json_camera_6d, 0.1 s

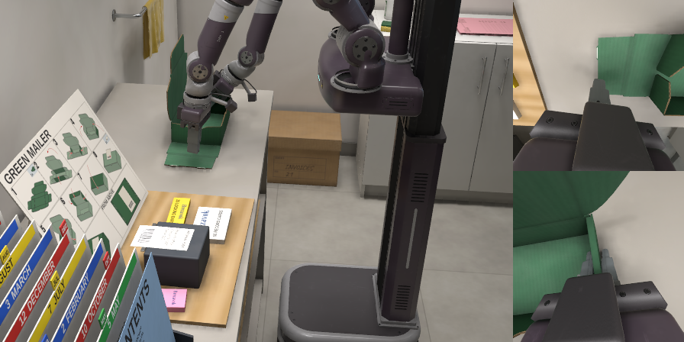R -161 -199 2147, -65 61 45, 9 -52 85, 15. L -164 -60 1819, -11 87 48, 26 -44 86, 0. Base. Camera 881, 2 -88 -48
{"right": {"position": [-0.161, -0.199, 2.147], "rotation": [-0.754, -0.594, -0.282, 0.095, -0.522, 0.847], "gripper": 0.015}, "left": {"position": [-0.164, -0.060, 1.819], "rotation": [-0.960, -0.219, 0.173, 0.255, -0.440, 0.861], "gripper": 0.000}, "base": [0.000, 0.000, 0.000]}

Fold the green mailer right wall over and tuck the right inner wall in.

{"right": {"position": [-0.159, -0.188, 2.154], "rotation": [-0.746, -0.599, -0.289, 0.103, -0.533, 0.840], "gripper": 0.011}, "left": {"position": [-0.167, -0.024, 1.819], "rotation": [-0.991, -0.131, 0.032, 0.091, -0.474, 0.876], "gripper": 0.000}, "base": [0.000, 0.000, 0.000]}
